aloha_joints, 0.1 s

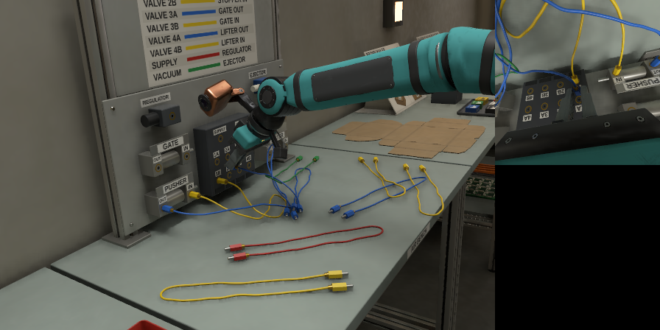R joints -25 9 94 9 37 -13, 804 371 123, 55 36 -75, -55 84 0, 14. Camera -236 702 472, 90 -31 -31, -35 -93 -7
[-0.439, 0.156, 1.634, 0.150, 0.642, -0.230, 0.12]

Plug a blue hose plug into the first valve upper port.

[-0.439, 0.156, 1.634, 0.151, 0.642, -0.231, 0.00]
